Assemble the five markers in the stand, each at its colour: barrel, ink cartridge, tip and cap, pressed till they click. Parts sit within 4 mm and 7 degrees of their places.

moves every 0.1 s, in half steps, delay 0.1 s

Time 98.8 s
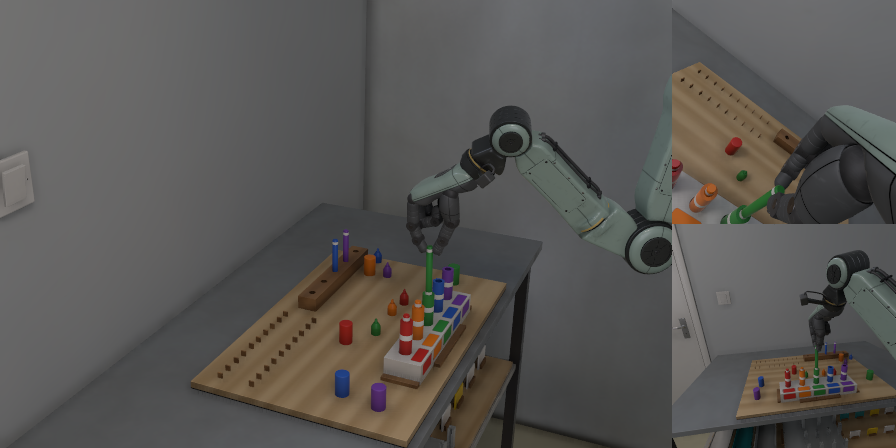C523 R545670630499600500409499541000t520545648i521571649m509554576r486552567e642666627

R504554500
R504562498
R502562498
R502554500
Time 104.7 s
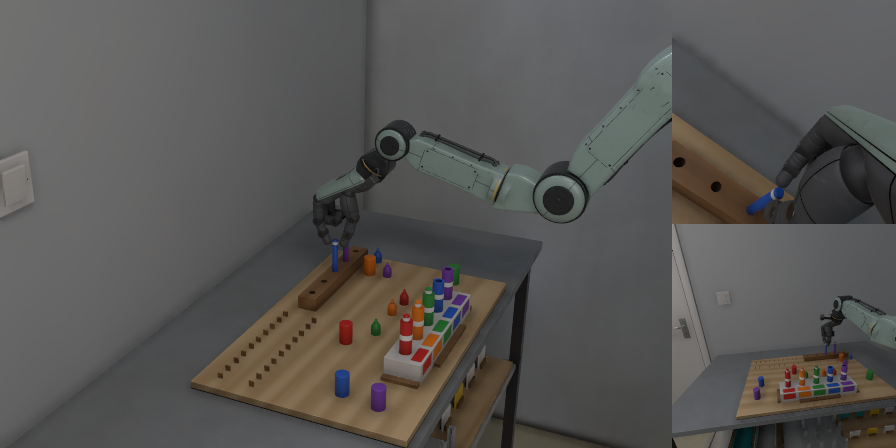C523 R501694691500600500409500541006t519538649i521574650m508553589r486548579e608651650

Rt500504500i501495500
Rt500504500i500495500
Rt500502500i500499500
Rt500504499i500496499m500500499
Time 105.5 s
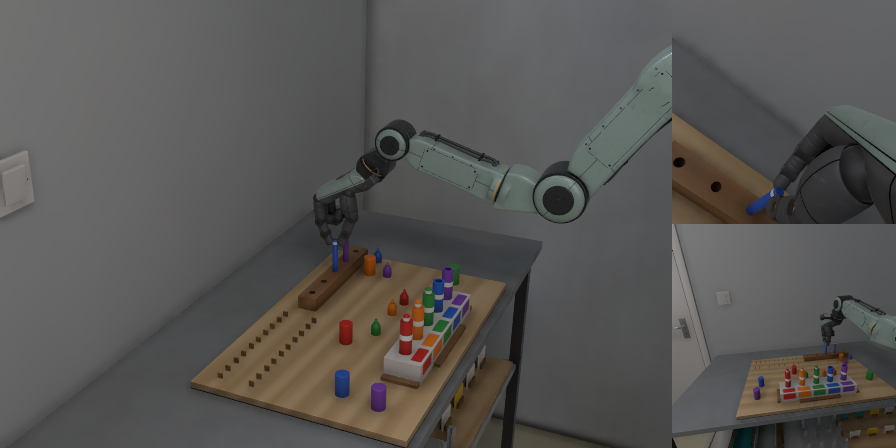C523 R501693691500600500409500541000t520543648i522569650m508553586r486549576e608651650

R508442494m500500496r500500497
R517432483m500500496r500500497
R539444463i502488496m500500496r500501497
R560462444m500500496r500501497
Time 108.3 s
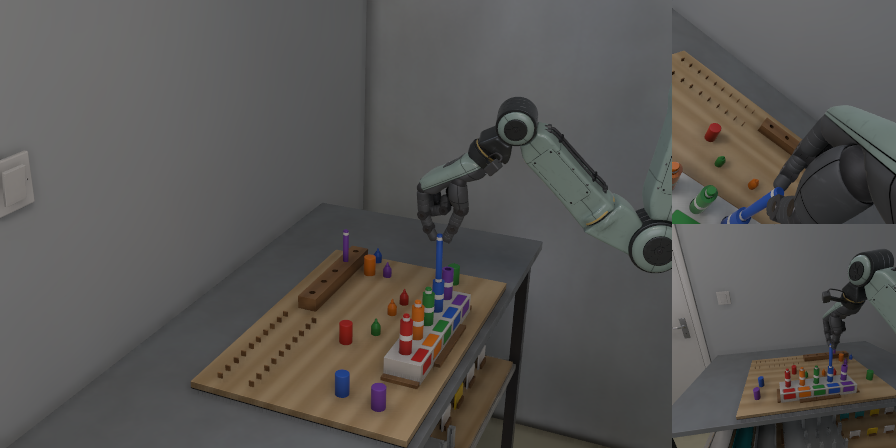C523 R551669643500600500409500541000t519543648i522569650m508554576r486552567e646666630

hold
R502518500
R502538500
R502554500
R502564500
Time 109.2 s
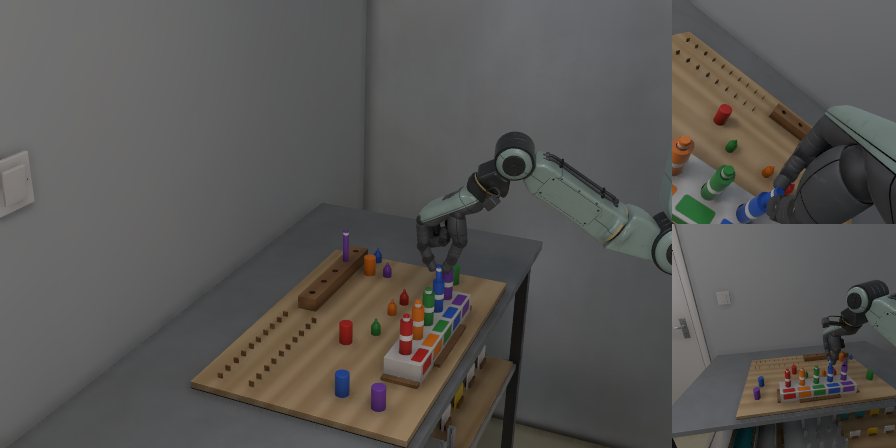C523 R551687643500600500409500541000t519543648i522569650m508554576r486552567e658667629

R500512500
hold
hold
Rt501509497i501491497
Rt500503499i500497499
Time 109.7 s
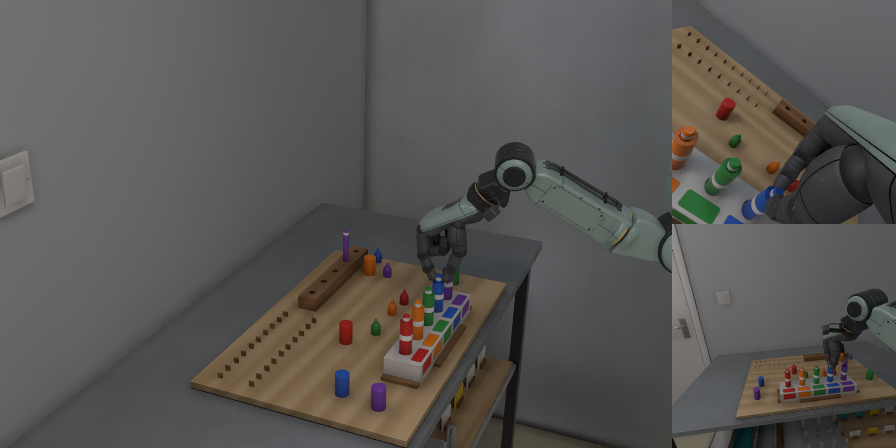C523 R551690643500600500409500541000t520543649i522569650m508554576r486552567e659667629

Rt500499500i500501500
hold
Rt500499500i500501500
Ri500501500
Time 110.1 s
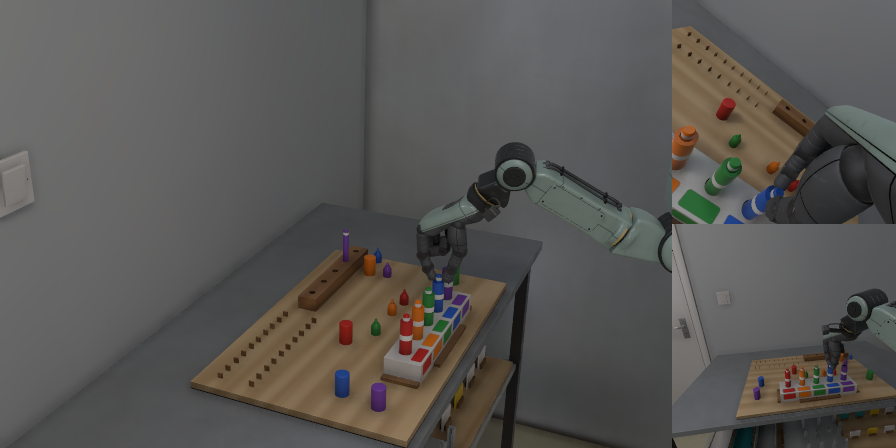C523 R551690643500600500409500541002t519541649i521570650m508554576r486552567e660667629

Rt501497500i500503500
Rt501493500i499508500m500499503r500498504
Rt500494500i498509500m500498505r500498506
Ri498509500m500499509r500499506
Ri499503500r500499507
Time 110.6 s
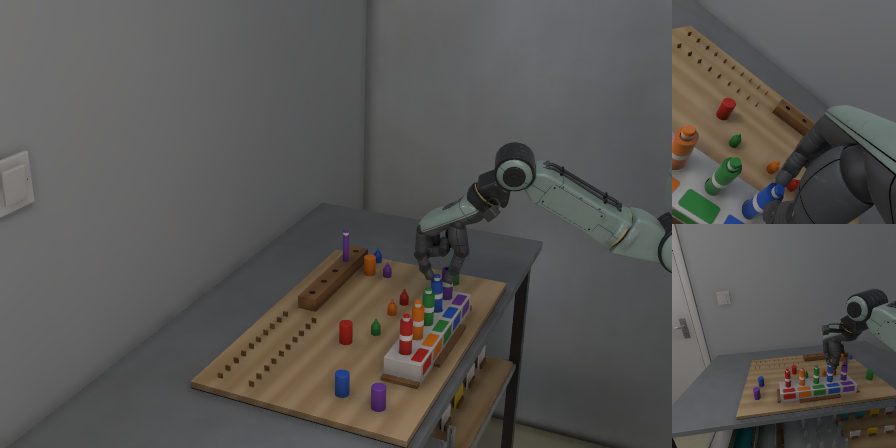C523 R551690643500600500409500541010t520535649i521577650m508553579r486550570e660667629

Ri500499500m499501505r500499506
R500496500m499500503r500498505
R500480500m500500503r500499503
R498462504
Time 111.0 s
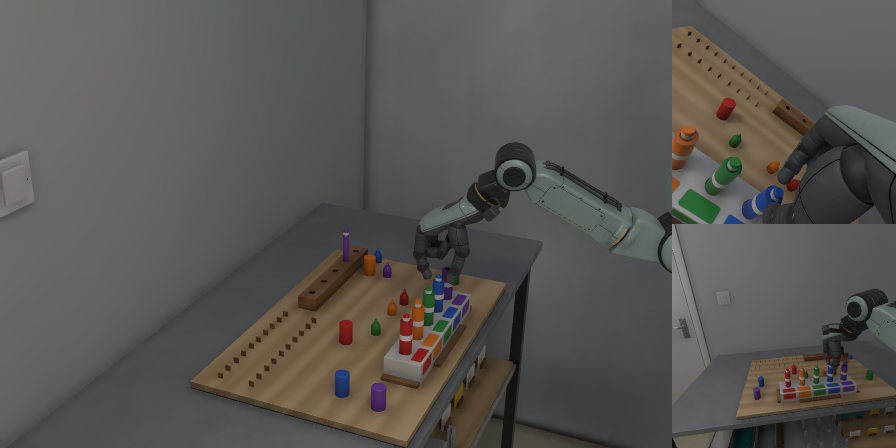C523 R551690643500600500409500541013t520534649i520579650m508553586r486549578e659667629

R487450518m500500502
R471450539
R456470560
R446494574m500500501
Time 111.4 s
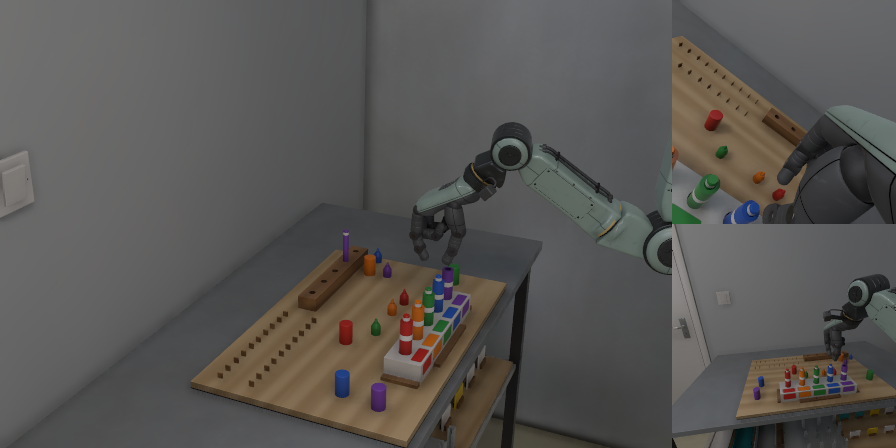C523 R548680647500600500409500541012t520534649i520579650m508552589r486548579e651667630

R443506580
R443506580
R441506580
R441506580
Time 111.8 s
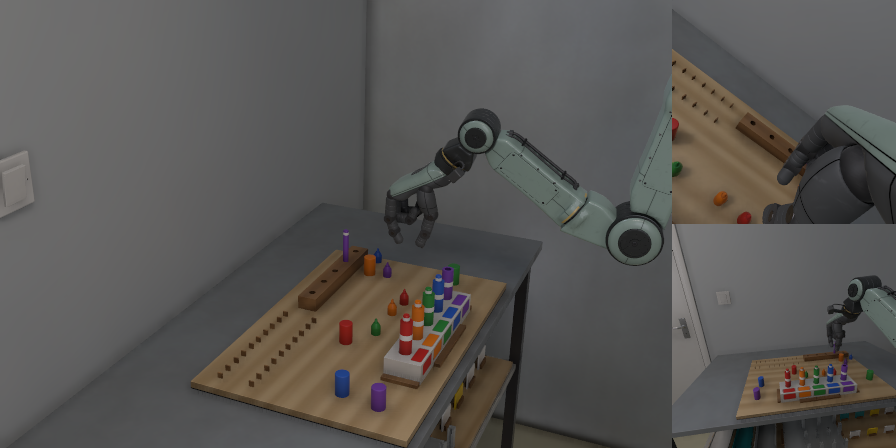C523 R536680664500600499409501541012t520534649i520579650m508552589r486548579e638665635

R443506580
R443506580
R441506580
R443506578
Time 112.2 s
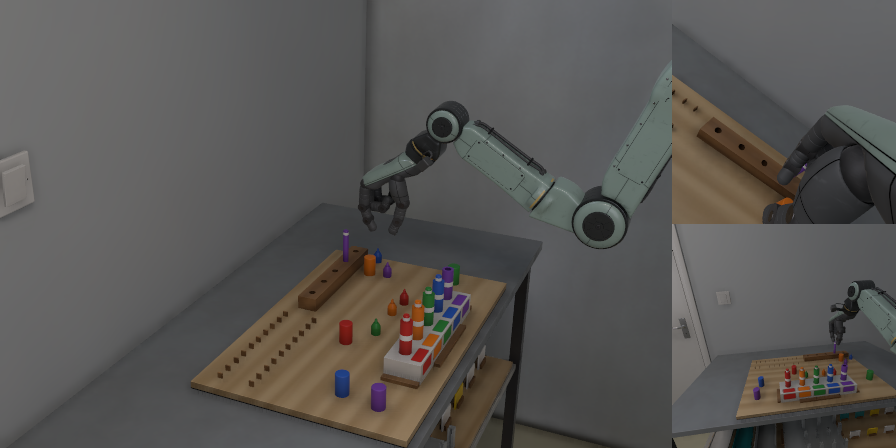C523 R524682683501600499409501541012t520534649i520579650m508552590r486548579e625660644

R445506576
R448506570
R460504553
R473504537
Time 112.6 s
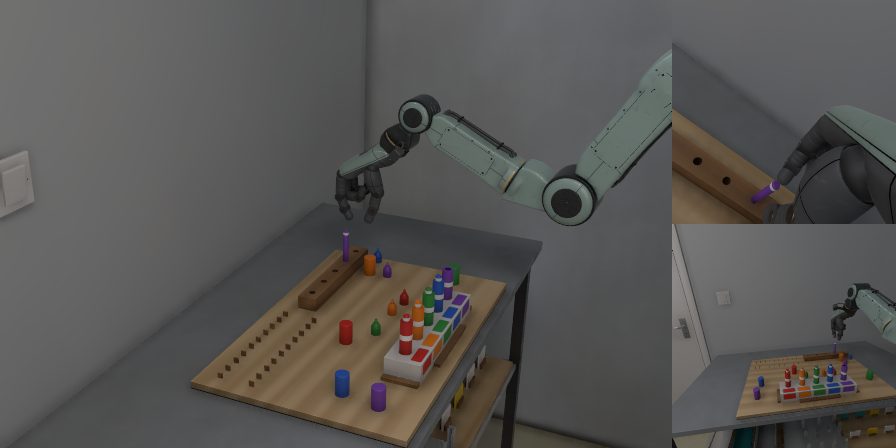C523 R512683700501600499409501541012t520534649i520579650m508552590r486548579e613652654

R483504523
R490502512
R494500506
R498500502
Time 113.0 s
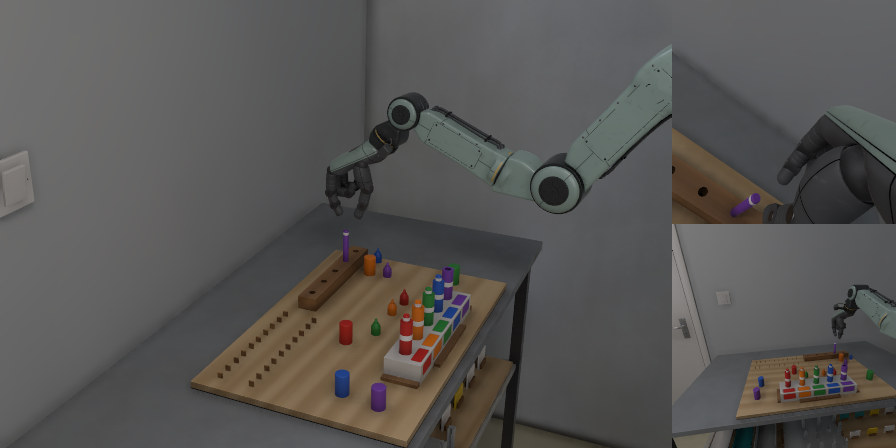C523 R508683706500600500409500541012t520534649i520579650m508552590r486548579e609649658

hold
hold
R498514492
R496528486
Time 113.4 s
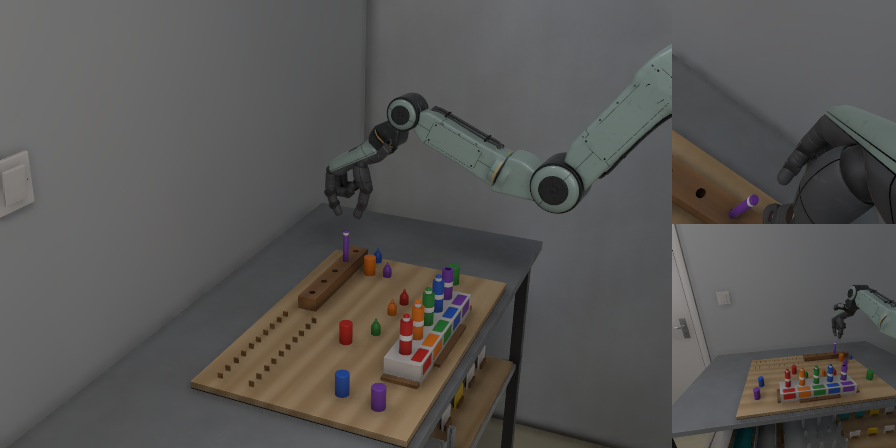C523 R507683706500600500409500541012t520534649i520579650m508552590r486548579e609649658

R498538488
R498538492
R500530496
R500522498
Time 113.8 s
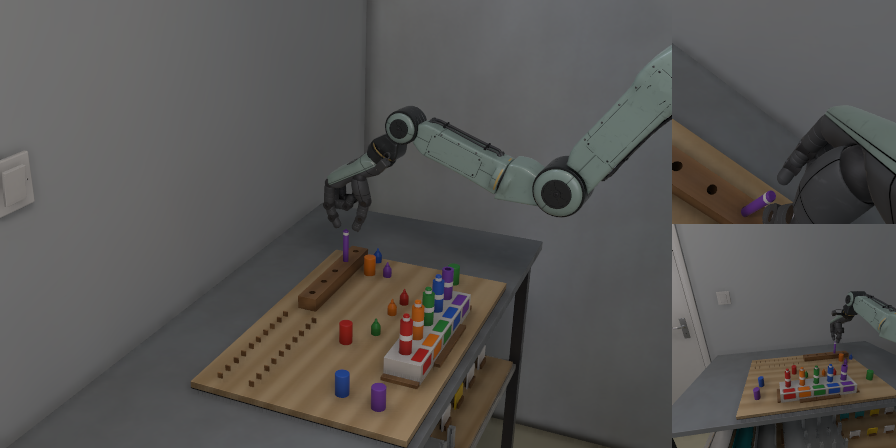C523 R507691704500600500409500541012t520534649i520579650m508552590r486548579e610650656

hold
hold
R500500500
hold
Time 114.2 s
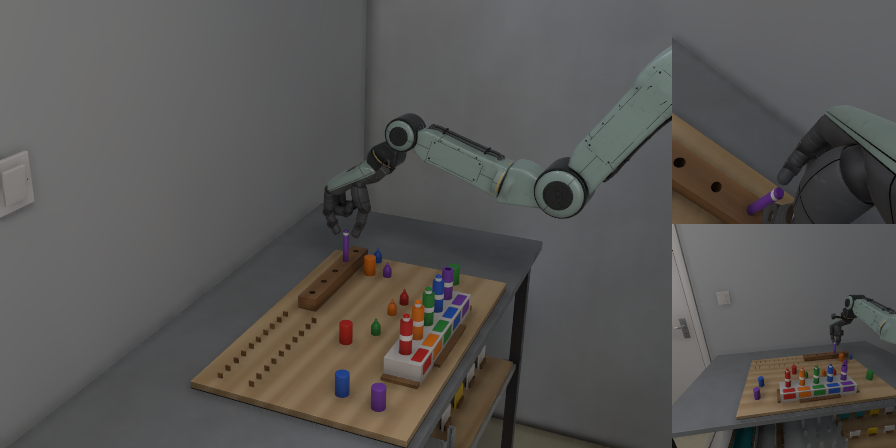C523 R506694704500600500409500541012t520534649i520579650m508552590r486548579e611651655

Rt500502500i500498500
Rt500505500i501495500
hold
Rt500505500i501495500
Rt500504500i500495500
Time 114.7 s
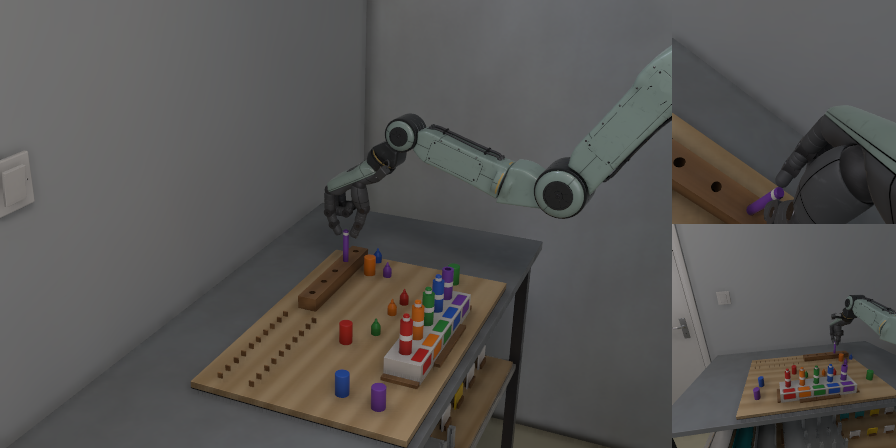C523 R506694704500600500409500541006t520538649i521574650m508552590r486548579e611651655

Rt500504500i500495500
Rt500504500i500495500
Rt499500500i500499500
Rt500505498i501495498m500500499r500500499
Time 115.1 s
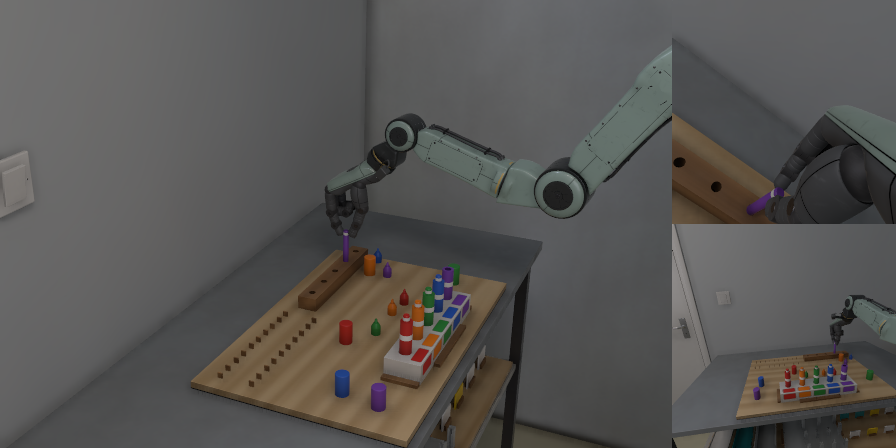C523 R506694704500600500409500541001t520542649i521570651m508552590r486548579e611651655

Rt501510497i502491497m500500496r500500497
R500498500t502513496i502488496r500500496
R500482500m500500496
R502462500t501512496i501488496m500500496r500500497
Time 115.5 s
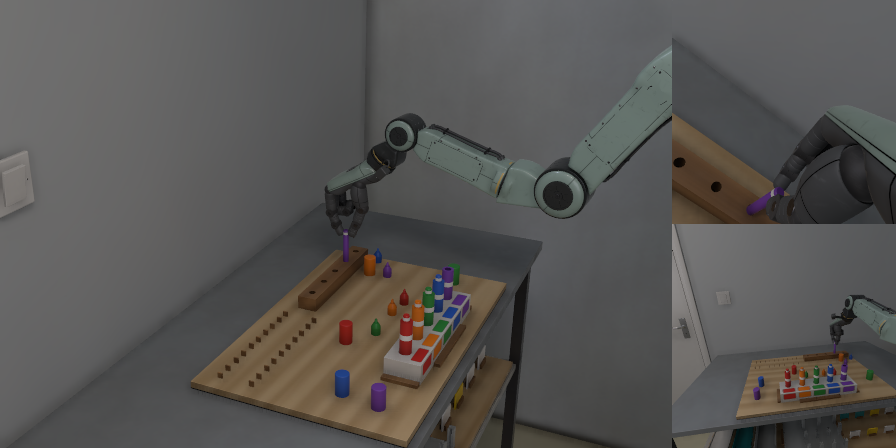C523 R507693704500600500409500541000t520543648i522569650m508552586r486549576e611651655

R508440494i502488496m500500496r500500497
R517432483m500500496r500500497
R539444463m500500496r500501497
R560462444m500500496r500501497
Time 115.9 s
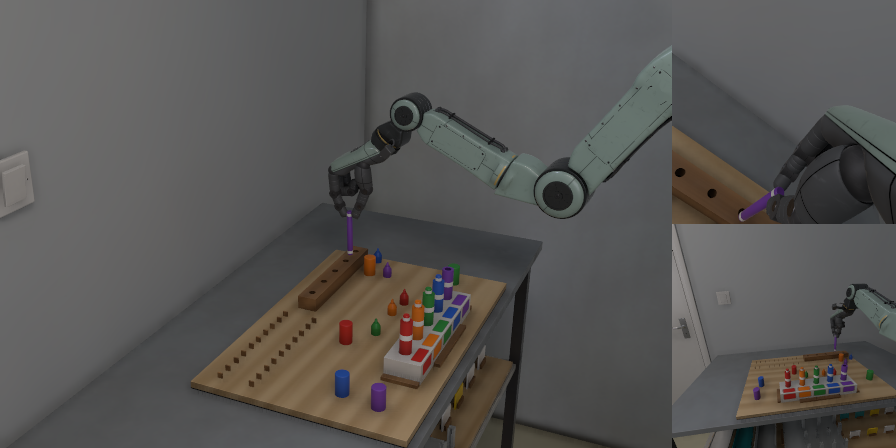C523 R509680701499600500409499541000t519543648i522569650m508552581r486549573e610651655

R572472436
R572474436t502512497m500501497r500501497
R572474436
R572474436
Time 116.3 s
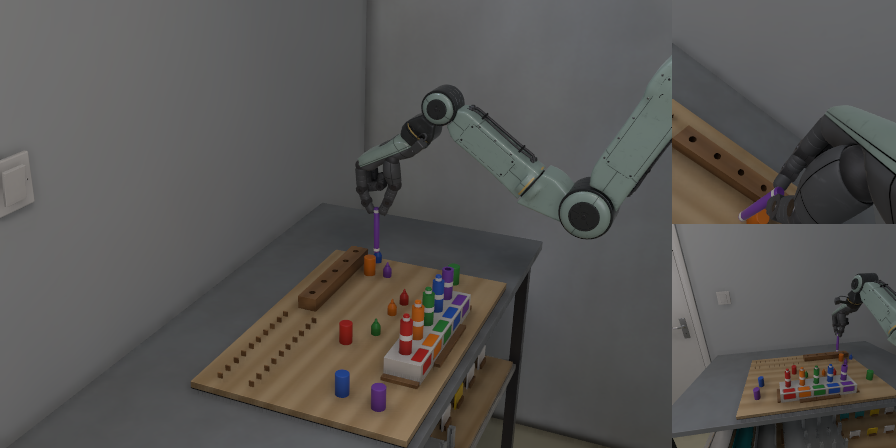C523 R524674687499600501409499541000t519543648i522569650m508553577r486550569e621658647

R572474434m500501499r500502499
R572474434
R572474434
R570474436
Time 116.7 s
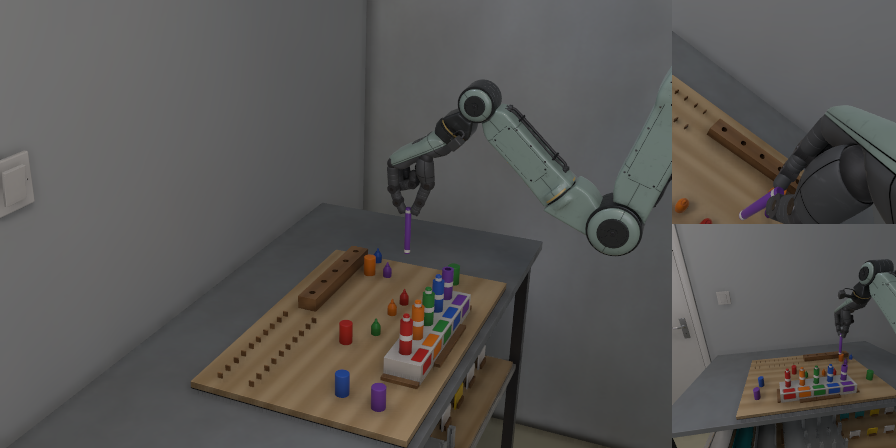C523 R540667672499600501409499541000t520543649i522569650m508554576r486552568e632663640

R568476438
R564480442
R548492454
R531508471
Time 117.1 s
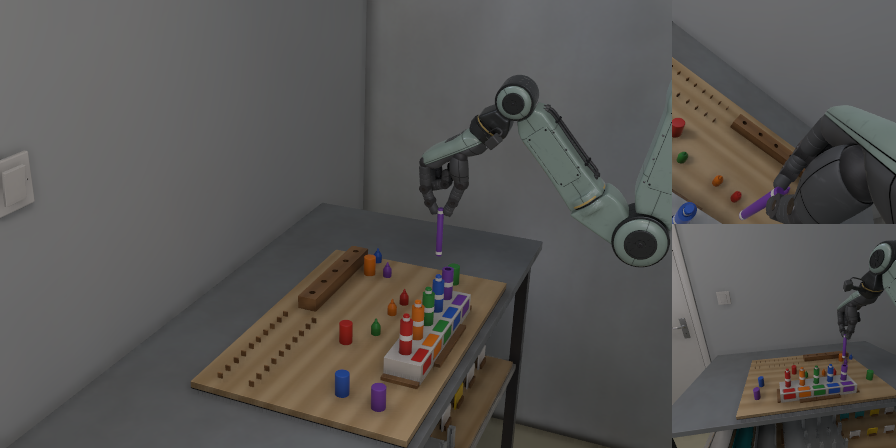C523 R554663659499600501409499541000t520543649i522569650m508554576r486552568e642665634

R516516485
R504514496
R500508500
hold
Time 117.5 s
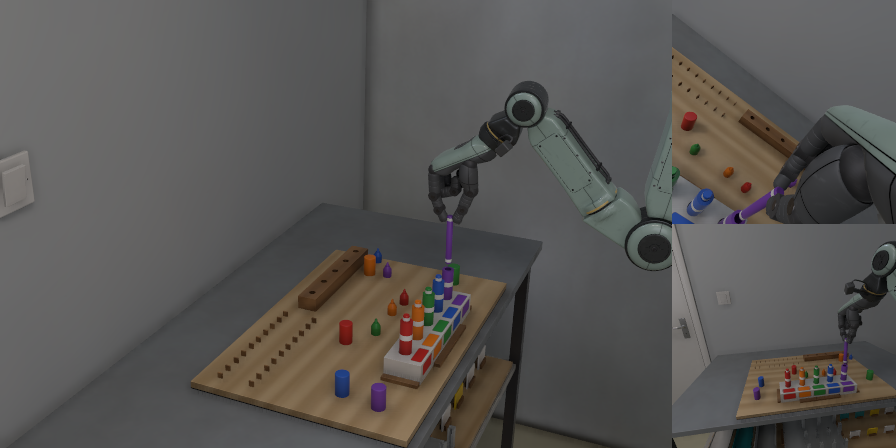C523 R557665656500600500409500541000t520543649i522569650m508554576r486552568e647666632

hold
hold
R500508500
R500514500
R500514500
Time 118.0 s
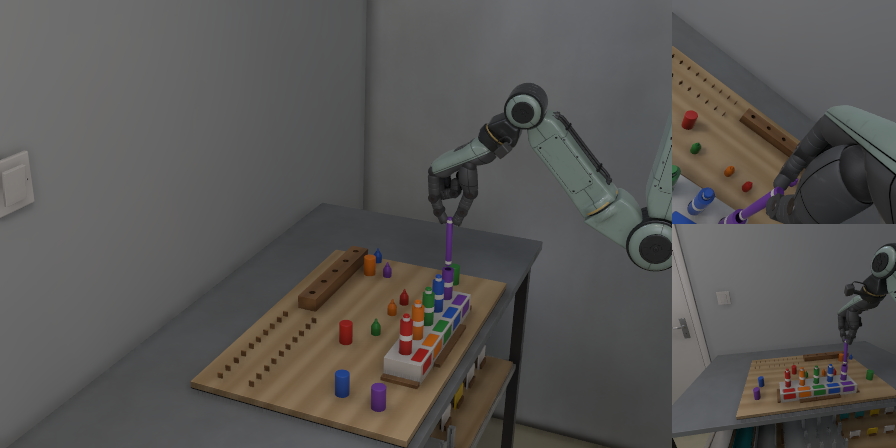C523 R557667656500600500409500541000t520543649i522569650m508554576r486552568e648666632

R500510500
R500510500
R500510500
hold
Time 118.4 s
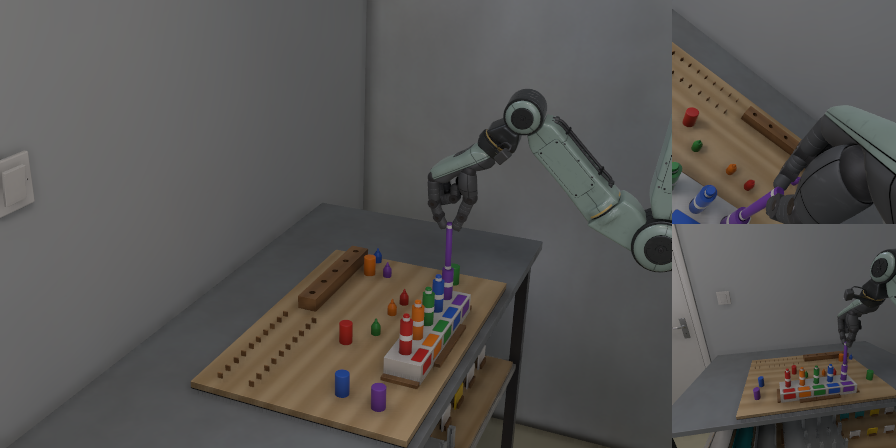C523 R557669656500600500409500541000t520543649i522569650m508554576r486552568e650667631

hold
hold
R502518500t503512496
R502538500
R502554500
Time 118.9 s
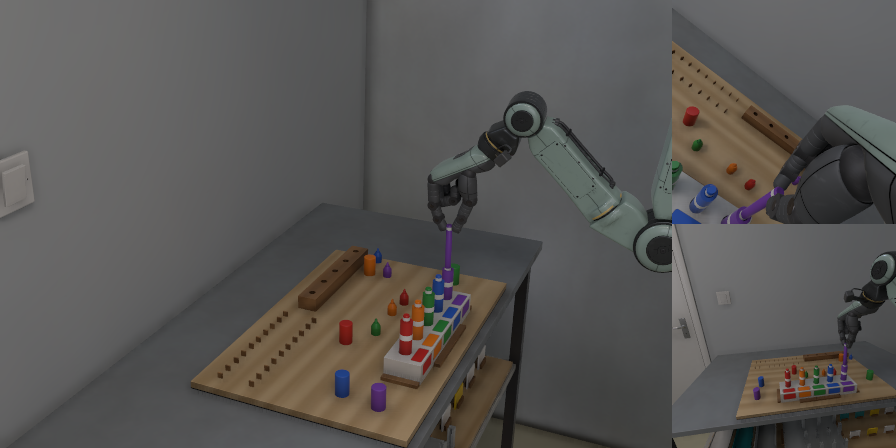C523 R557671656500600500409500541000t520543649i522569650m508554576r486552568e652667631

R502564500
R502562500
R502554498
R502540498
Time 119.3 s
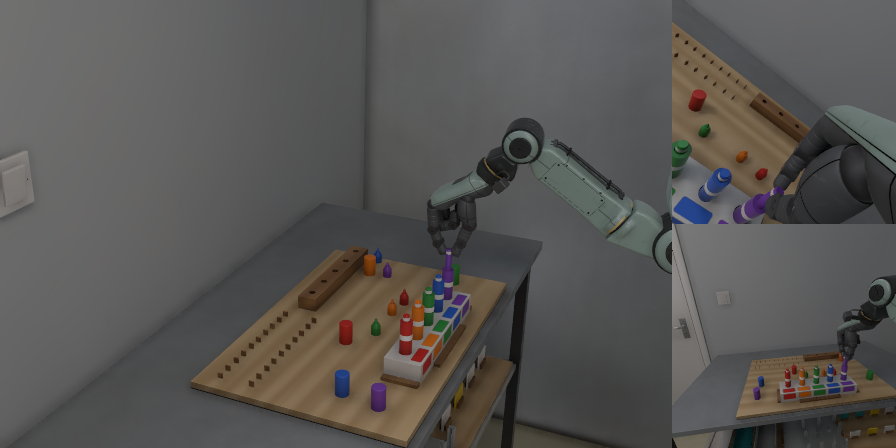C523 R557684656500600500409500541000t521543648i522569650m508554576r486552568e660667629

R500524500
R500512500
hold
hold
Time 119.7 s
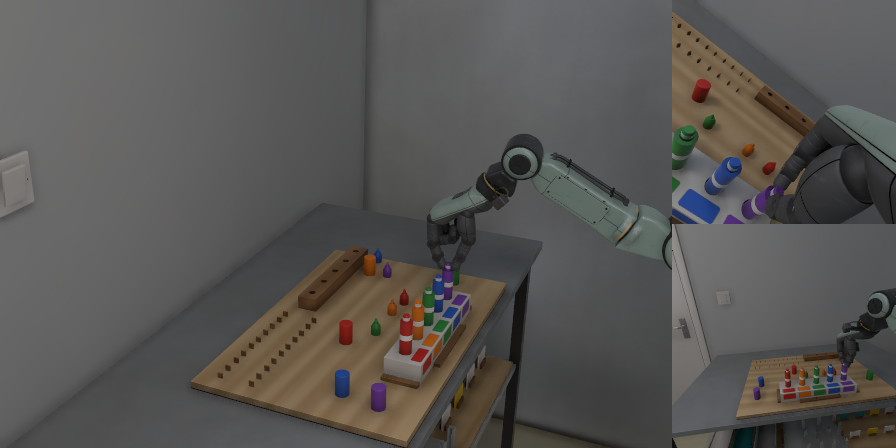C523 R557690656500600500409500541000t521543648i522569650m508554576r486552568e663667628

Rt501506498i501494498
Rt500499500i500499500
Ri500501500
hold
Rt501500500i500501500
Rt500499500i500501500
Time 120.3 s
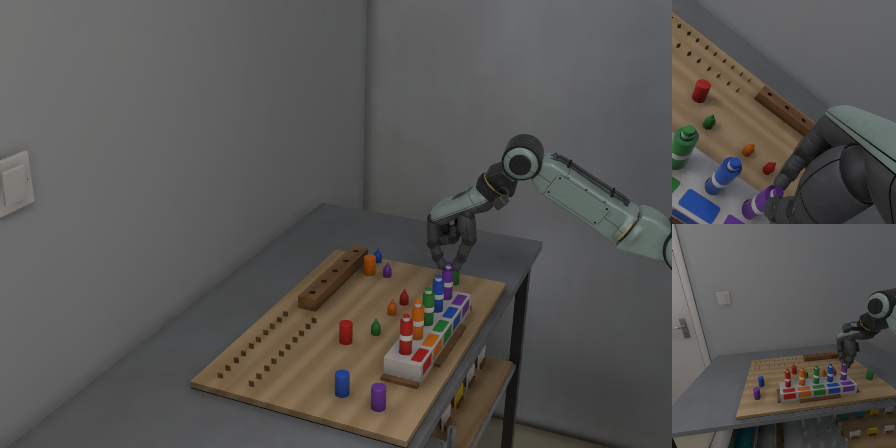C523 R557690656500600500409500541002t520541649i522570650m508554576r486552568e663667628

Rt500495500i499505500m500500501r500500501
Rt499490500i498510500m500501504r500498505
Ri498513499m500498508r500499506
Rm500498509r500499506
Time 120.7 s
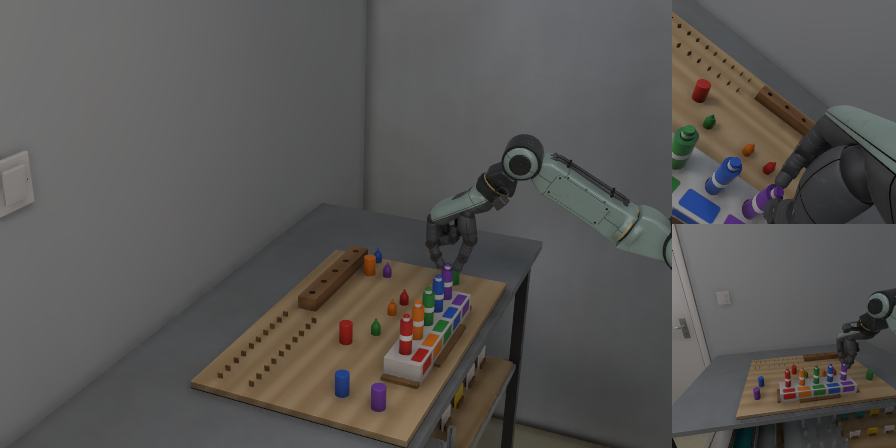C523 R557690656500600500409500541009t520537649i521575650m508555577r486552569e663667628

Ri500503500r500499506
Ri500499501r500498505
R500490500i500497501m500500503r500498504
R500472500
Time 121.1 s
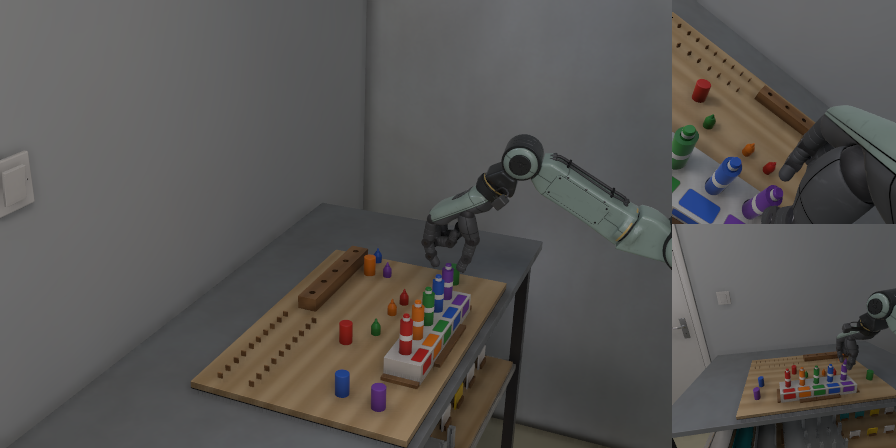C523 R557690656500600500409500541018t520531649i520584650m508552586r486550576e663667628

R486464502m500500503
R462472503r500500501
R438498504
R424532507
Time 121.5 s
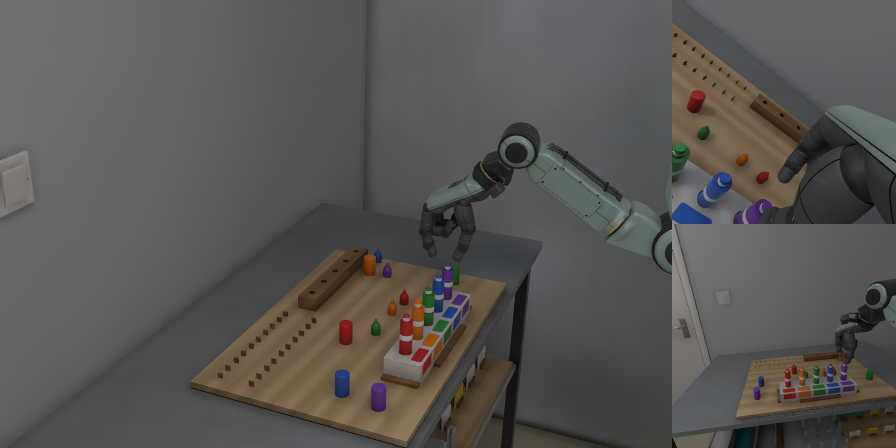C523 R554684656500600500409500541017t520531649i520581650m508552589r486548579e657667630

R422552507
R424556507
R440550506
R462542503
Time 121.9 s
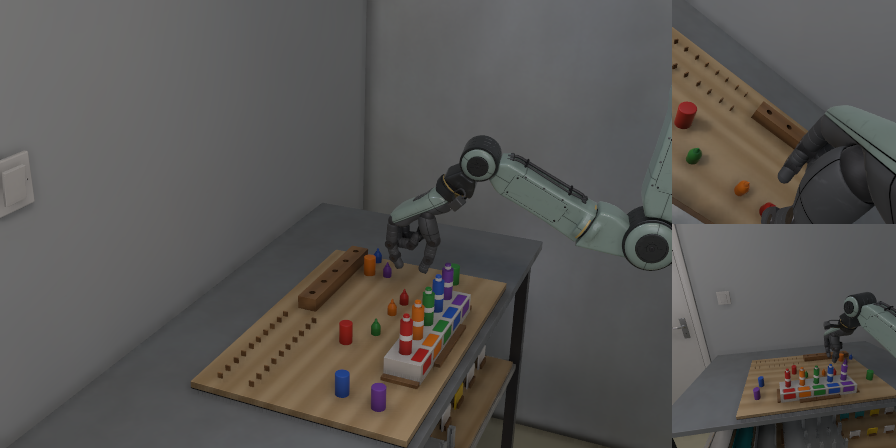C523 R537693658501600500409501541017t520531649i520581650m508552589r486548580e644666632

R480532501
R492522500
R500512500
hold
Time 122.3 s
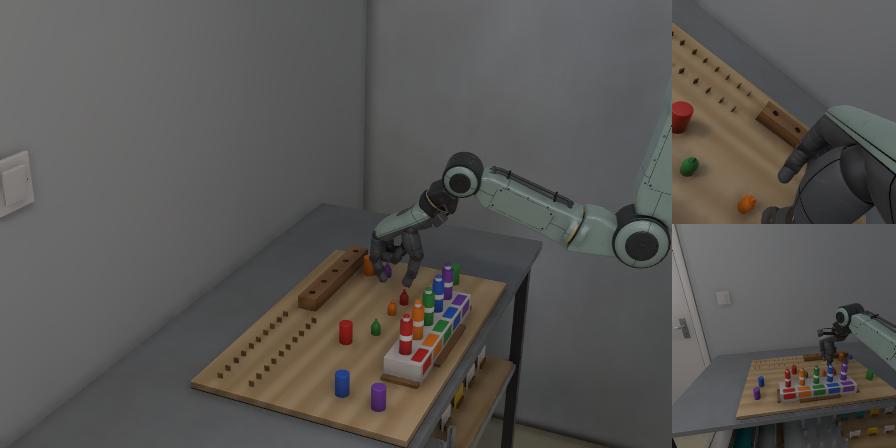C523 R531701659500600500409500541017t520531649i520581650m508552589r486548580e641665633

R500502500
hold
hold
R498518492
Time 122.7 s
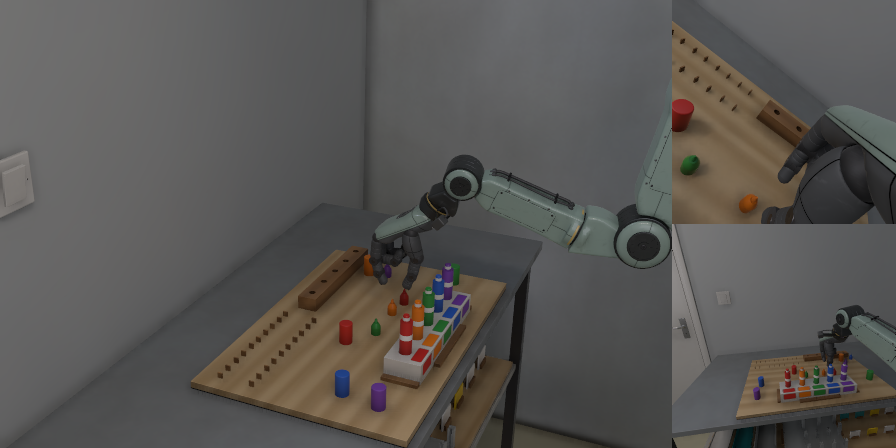C523 R531702659500600500409500541017t520531649i520581650m508552589r486548580e642666633

R496536486
R496548488
R498550496
R500542498
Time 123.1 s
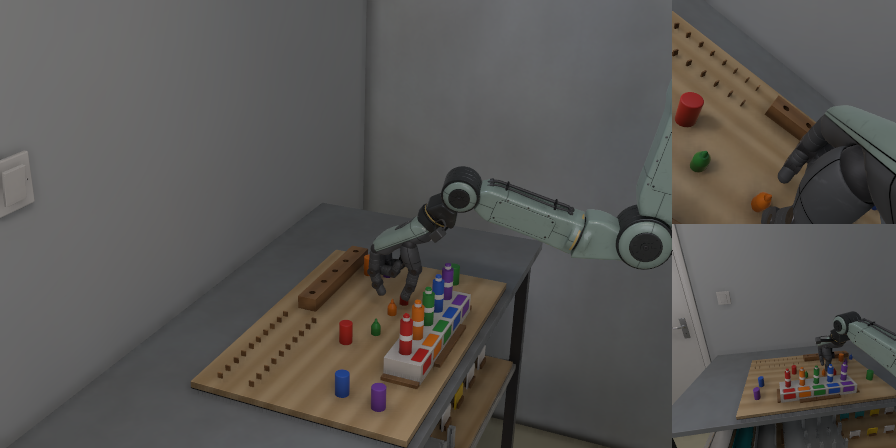C523 R530708656500600500409500541017t520531649i520581650m508552589r486548580e643666632

R502528500
R502514500
hold
hold
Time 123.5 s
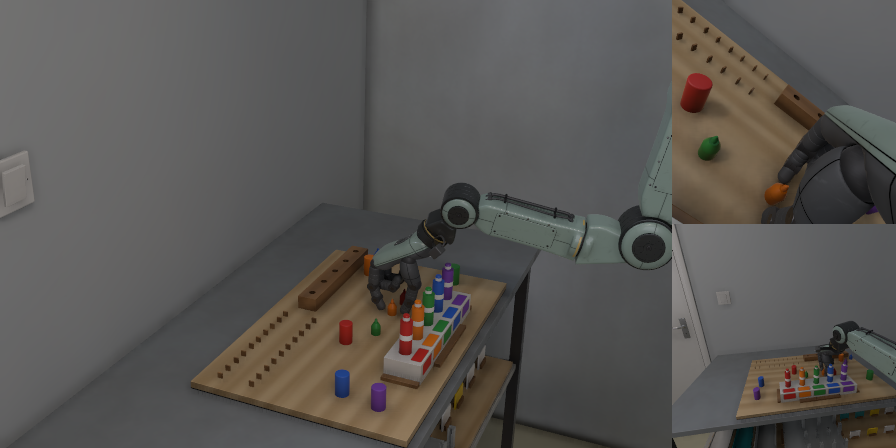C523 R530715656500600500409500541017t520531649i520581650m508552589r486548580e644666632

Rt500502500i500497500
Rt500505500i501493500
Rt500505500
Rt500505500i501493500
Rt500504500i501494500
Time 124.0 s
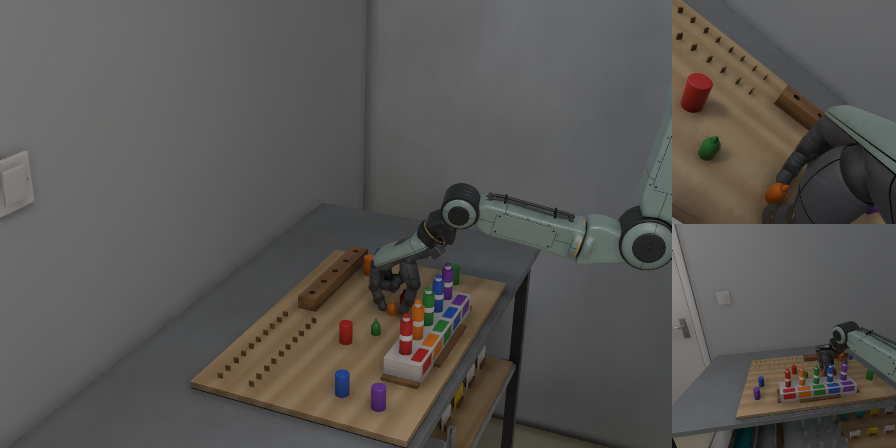C523 R530715656500600500409500541010t520535649i521576651m508552589r486548580e644666632

Rt500504500i501494500
Rt500501499i500497499
Rt500505498i500494497m500500499r500500499
Rt501510497i501490496m500499496r500500496
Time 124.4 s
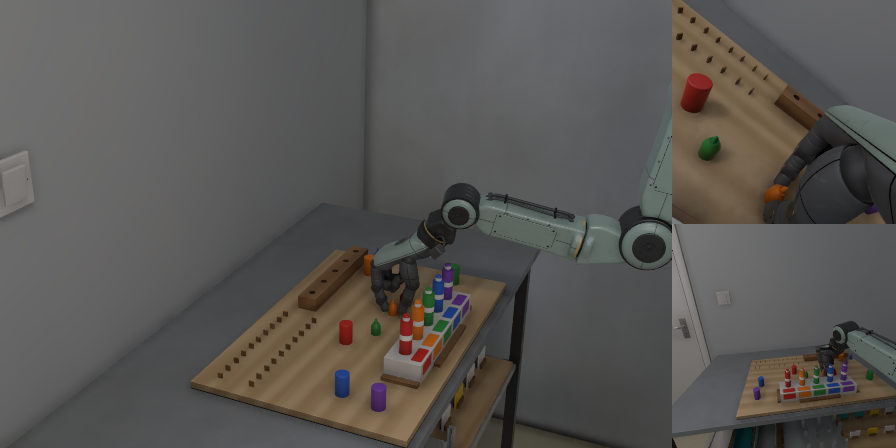C523 R530715656500600500409500541006t520537649i522572651m508552589r486548580e644666632

Rt501514496i502488496
R500498500m500500496r500500496
R500482500t501512497m500500496r500500497
R500462498m500500496r500500497
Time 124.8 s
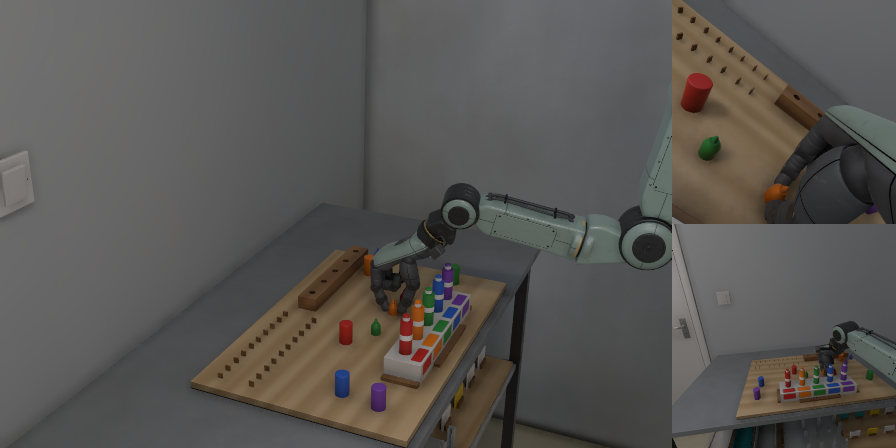C523 R530715656500600500409500541004t519538648i521570650m508552585r486548576e644666632

R502442492m500500496r500501497
R505430480m500500496r500501497
R509428462
R514434443m500500497r500501497
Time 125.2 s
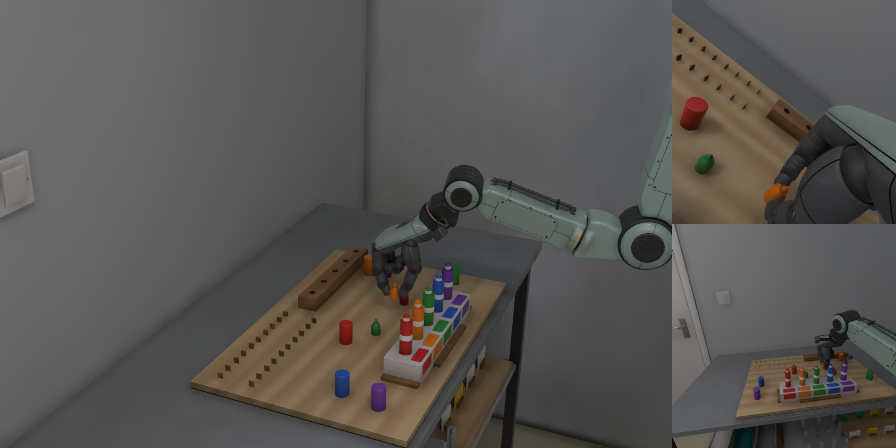C523 R531703654499600500409499541004t519538648i521570650m508552580r486549572e643666632

R518444427
R521454417t502511497m500501498r500501497
R521458415
R521460415
